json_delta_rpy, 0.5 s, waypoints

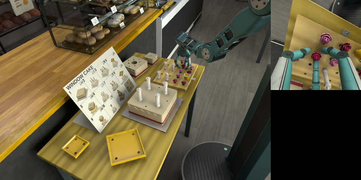R 246 -462 18, 0 0 -100, 50 87 0, 37, tips 0 -27 152, 24 14 152, -23 13 152. Base. Camera 442 666 782, 10 -75 -65, -100 -7 -7

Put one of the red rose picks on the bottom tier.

{"arm": {"position": {"x": 0.3, "y": -0.1, "z": 0.1}, "rotation": {"roll": -0.1, "pitch": 0.0, "yaw": 0.4}, "grip": 0.20, "thumb": {"thumb_x": 0.0, "thumb_y": 4.0, "thumb_z": 0.0}, "index": {"index_x": -4.0, "index_y": -2.0, "index_z": 0.0}, "middle": {"middle_x": 4.0, "middle_y": -2.0, "middle_z": 0.0}}}
